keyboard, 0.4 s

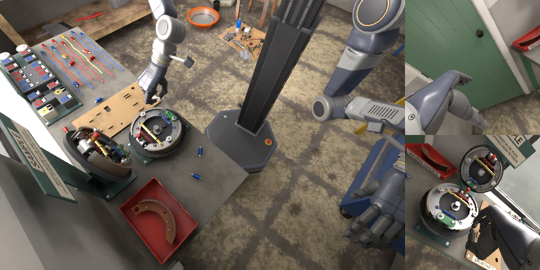R -152 551 445, 0 100 0, -69 0 -72, 5, tips 18 33 106, 18 60 108, 6 45 65, -10 42 57, -22 41 52. L 367 475 51, -17 96 -24, 56 29 77, 96, tips 15 12 123, 21 -106 124, 4 -106 125, -13 -107 122, -28 -104 102. Base. Camera 640, 2 88 48, 100 -2 0

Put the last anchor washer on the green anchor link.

R> d31 f7 s33 x4
